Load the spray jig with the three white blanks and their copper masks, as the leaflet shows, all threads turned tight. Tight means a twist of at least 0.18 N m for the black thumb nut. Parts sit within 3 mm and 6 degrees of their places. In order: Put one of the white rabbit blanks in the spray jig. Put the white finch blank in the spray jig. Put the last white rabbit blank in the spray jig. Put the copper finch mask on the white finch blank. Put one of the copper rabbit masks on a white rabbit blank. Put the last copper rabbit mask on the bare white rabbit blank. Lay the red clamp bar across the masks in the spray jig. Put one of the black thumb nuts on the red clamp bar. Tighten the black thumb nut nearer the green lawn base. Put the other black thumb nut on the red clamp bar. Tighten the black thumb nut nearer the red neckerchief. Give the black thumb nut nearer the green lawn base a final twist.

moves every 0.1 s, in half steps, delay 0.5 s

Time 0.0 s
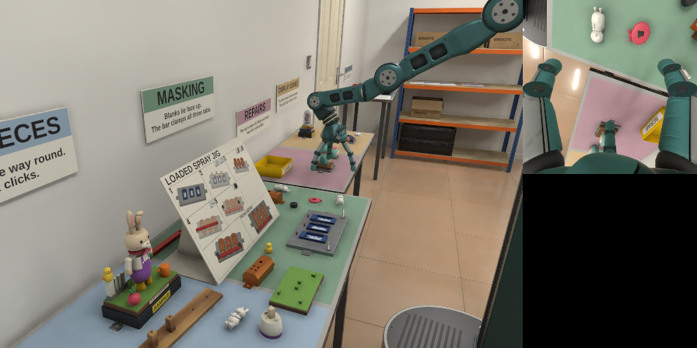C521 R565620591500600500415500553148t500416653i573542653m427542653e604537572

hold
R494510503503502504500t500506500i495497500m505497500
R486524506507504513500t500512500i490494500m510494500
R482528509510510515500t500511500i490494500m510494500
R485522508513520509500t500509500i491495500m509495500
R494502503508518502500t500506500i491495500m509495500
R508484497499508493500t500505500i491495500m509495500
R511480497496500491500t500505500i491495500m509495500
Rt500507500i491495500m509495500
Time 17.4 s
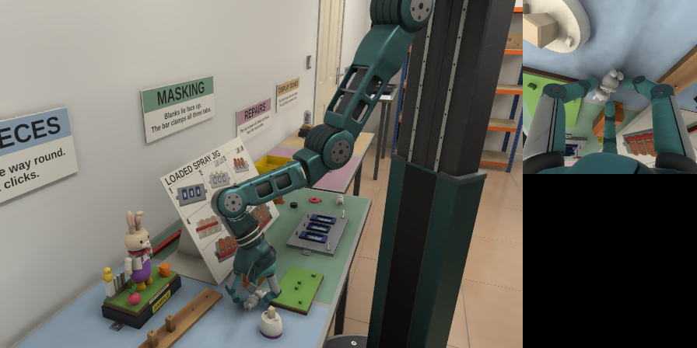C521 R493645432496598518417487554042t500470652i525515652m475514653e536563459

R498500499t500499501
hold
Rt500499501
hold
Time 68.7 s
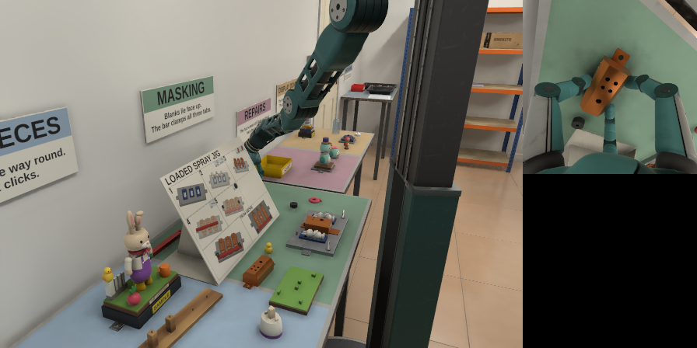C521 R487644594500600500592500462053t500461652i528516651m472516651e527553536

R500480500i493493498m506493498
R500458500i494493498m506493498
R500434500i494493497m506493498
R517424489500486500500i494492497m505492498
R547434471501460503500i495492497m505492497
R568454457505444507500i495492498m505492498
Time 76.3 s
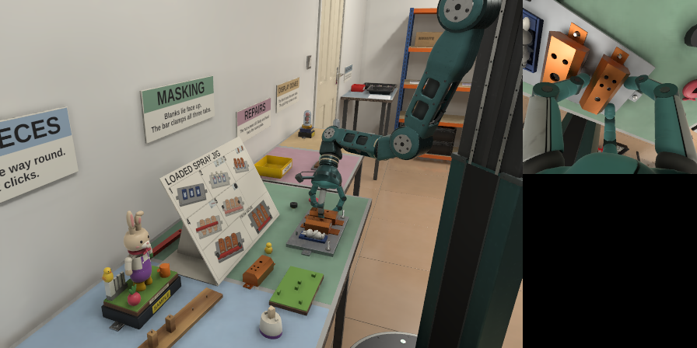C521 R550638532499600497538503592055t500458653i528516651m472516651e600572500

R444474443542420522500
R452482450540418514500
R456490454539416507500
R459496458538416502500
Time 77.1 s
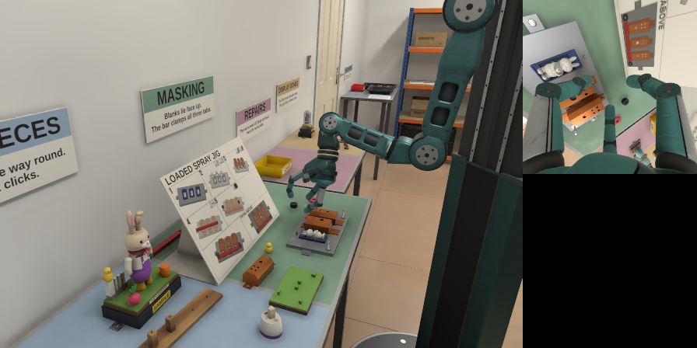C521 R528621512456586526460455580059t500461653i532519652m468519652e606574487

R469504452529412488500
R471504451527410487500
R471502451524410488500
R474504450523410487500
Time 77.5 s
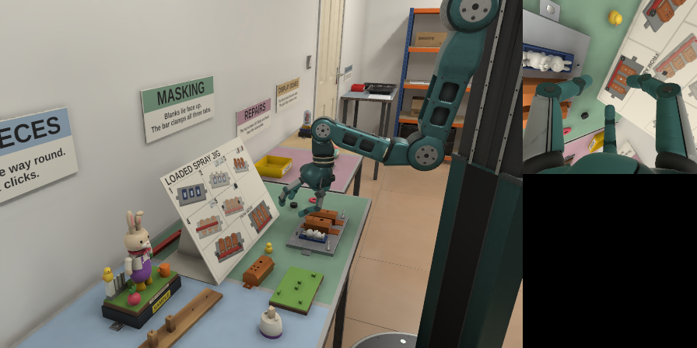C521 R519621503444582516423442527059t500461653i532519652m468519652e601574486

R477504449523412487500
R477504449522412489500
R478504452522410489500
R480506453523410487500
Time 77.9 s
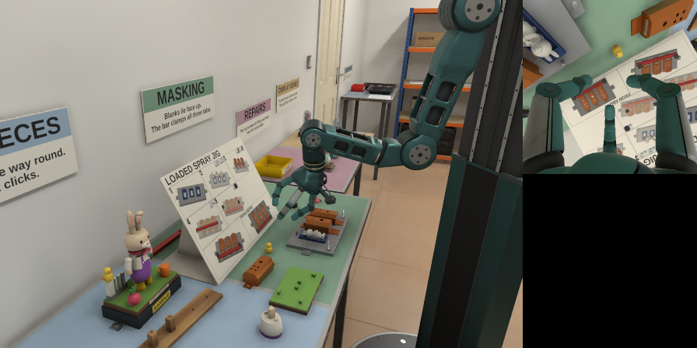C521 R513622493447585497422451462059t500461653i532519652m468519652e594572484

R479506450524410488500
R478508448523412490500
R479510446523412490500
R479512446525412491500
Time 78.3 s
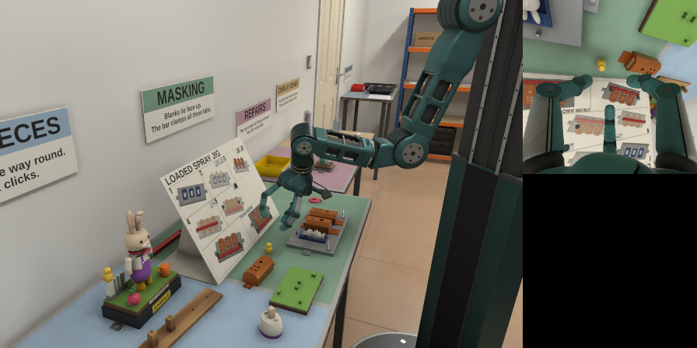C521 R508623482463591482460467415059t500461653i532519652m468519652e587570481

R481514447524412492500
R483516450522416493500
R485516456520426497500
R488514467514442499500
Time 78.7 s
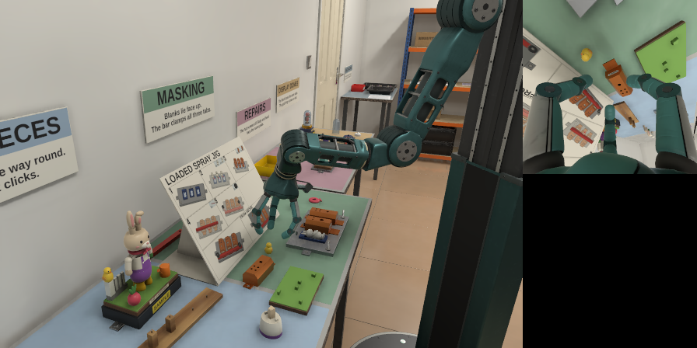C521 R504625471484597481521484403059t500461653i532519652m467519652e581568477

R493512478509458500500
R497506489504478500500
hold
hold
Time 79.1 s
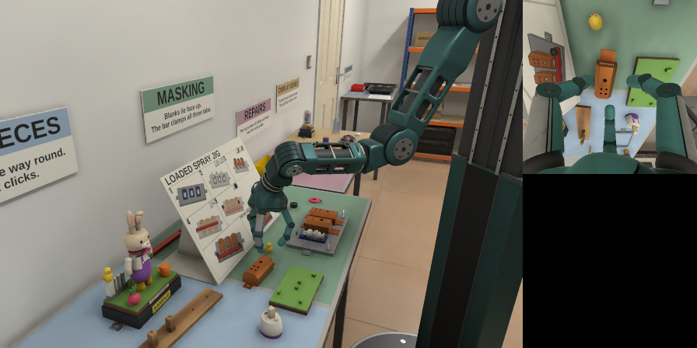C521 R500628460499600494574497433059t500461653i532519652m467519652e576565471

hold
R497518501500504500500t500495499i505503500m495503500
R494534499t500491499i508505500m492505500
R494544499500504500500
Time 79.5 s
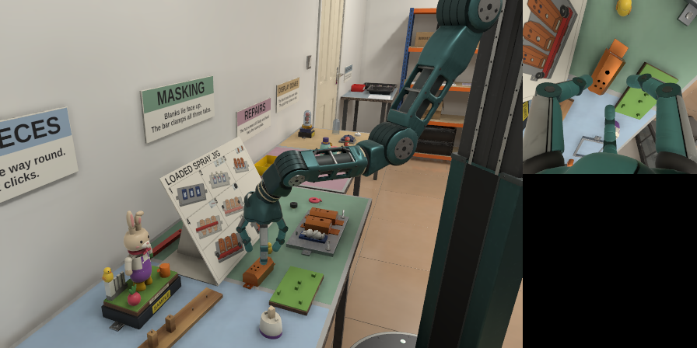C521 R499630456500600500589500454059t500461653i532519652m467519652e576564470

R498546499t500496500
R500544500
R500538500
R500522500499500502500
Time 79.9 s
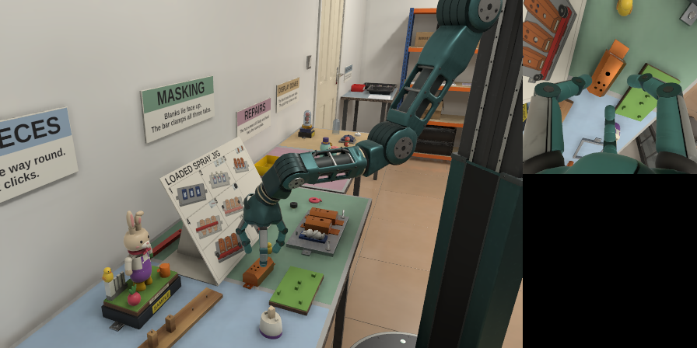C521 R498634456500600500588500452068t500457652i536521652m464521652e574564469

hold
hold
hold
Rt500505500i495497500m505497500
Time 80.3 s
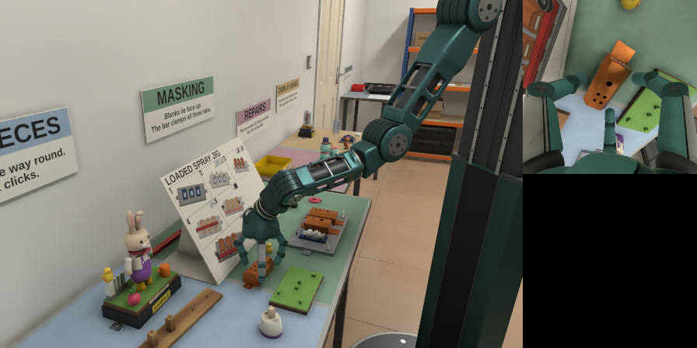C521 R498643456501600500587500451077t500453652i540523652m460523652e571561468

Rt500511500i490494500m510494500
Rt500512500i490494500m510494500
Rt500512500i490494500m510494500
Rt500501500i499499500m501499500
Rt500505498i494497498m505497498
